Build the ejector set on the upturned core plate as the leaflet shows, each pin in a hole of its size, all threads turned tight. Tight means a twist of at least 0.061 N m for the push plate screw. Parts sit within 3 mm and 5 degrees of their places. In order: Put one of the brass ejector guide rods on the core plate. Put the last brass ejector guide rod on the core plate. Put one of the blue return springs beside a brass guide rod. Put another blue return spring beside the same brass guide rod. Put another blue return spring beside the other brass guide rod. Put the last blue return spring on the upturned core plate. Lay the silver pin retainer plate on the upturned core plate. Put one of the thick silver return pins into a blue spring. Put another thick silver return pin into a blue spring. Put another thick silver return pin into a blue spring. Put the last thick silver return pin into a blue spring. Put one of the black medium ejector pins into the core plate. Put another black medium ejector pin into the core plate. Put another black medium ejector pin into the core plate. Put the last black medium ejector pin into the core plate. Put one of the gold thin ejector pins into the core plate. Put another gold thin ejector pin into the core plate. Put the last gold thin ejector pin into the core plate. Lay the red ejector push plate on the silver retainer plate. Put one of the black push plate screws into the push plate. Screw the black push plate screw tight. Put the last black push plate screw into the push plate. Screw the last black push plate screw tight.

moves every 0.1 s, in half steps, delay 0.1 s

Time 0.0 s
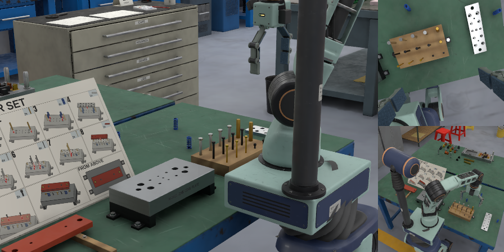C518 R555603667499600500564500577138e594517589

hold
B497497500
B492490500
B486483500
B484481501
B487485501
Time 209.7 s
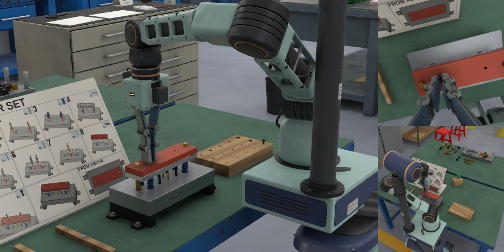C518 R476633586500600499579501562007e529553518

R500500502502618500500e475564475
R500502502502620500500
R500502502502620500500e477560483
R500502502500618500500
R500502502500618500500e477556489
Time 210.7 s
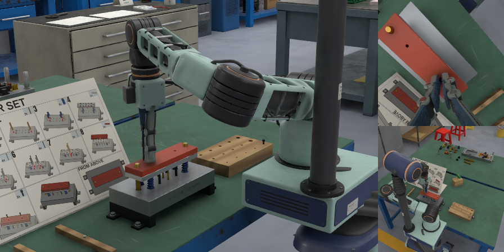C518 R476633587500600500535500406007e519578512

hold
R500502500500450498509
R500502500500400498500e516460503
R500500500500382500500
R500498500500382500500e522450507
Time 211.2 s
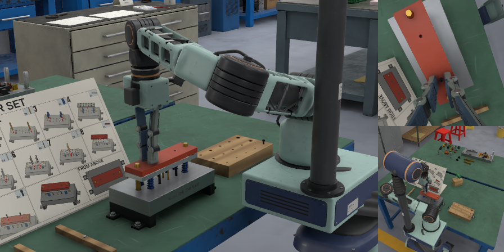C518 R476633587500600500581500441016e522570513

R500500500500380500500
R500500502500380500500e521450511
R500498500500380500500
R500500500500382500500e523446519
R500500500500384500500
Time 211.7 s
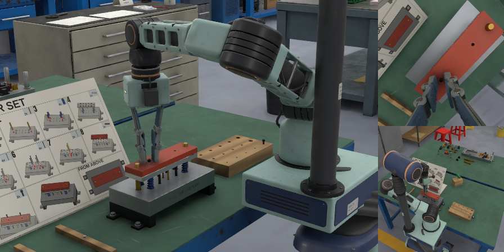C518 R476633587500600500588500548016e528556517

R500500500500382500500e525444527
R500498500500380500500
R500498500502382500500e526442535
R500498500502382500500
R500500500500382498491e524444545
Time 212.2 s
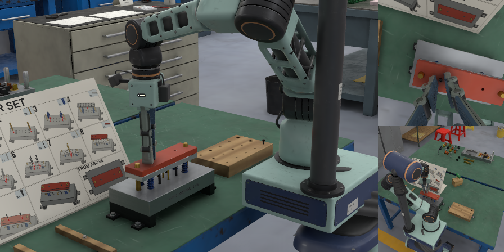C518 R476633587500600500494500600016e535539527

R500500500500382498500
R500500500500398500500e522454547
R500500502500480502500
R500500500500570500500e486536461
R500500500502612500500
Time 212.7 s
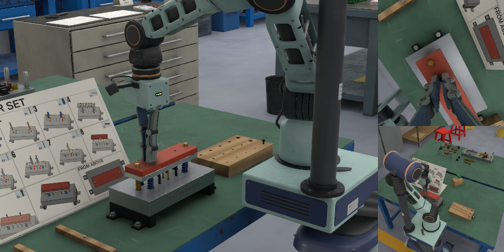C518 R476633587500600499457501590007e538534531

R500500500502620500500e473562445
R500500502500620500500
R500500502500620500500e472564458
R500500502502618500500
R500500502502618500500e474566467
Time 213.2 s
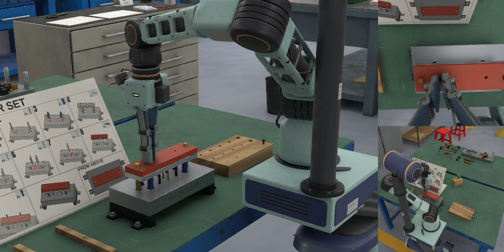C518 R476633587500600500563500578007e531550519

R500500502502620500500
R500500502502620500500e475562475
R500500502502618502500
R500500502502618502500e479556485
R500500502500618500500
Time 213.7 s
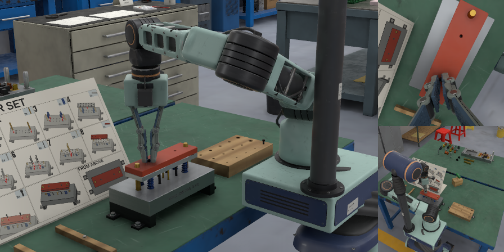C518 R476633587500600500597500477007e524566513

R500500502500618500500e476556491
R500500502502618500500
R500500500502610500500
R500500500500568500500e496512498
hold
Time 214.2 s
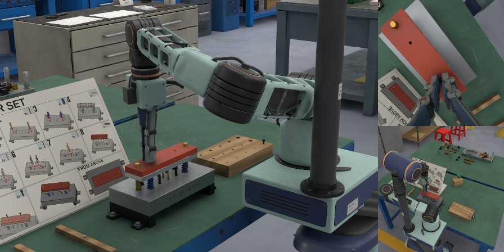C518 R476633587500600500537500407007e520576512

R500500500500504500500
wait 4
R500502500
hold
hold
R500502500500450500509
R500502500500400500500e518460503
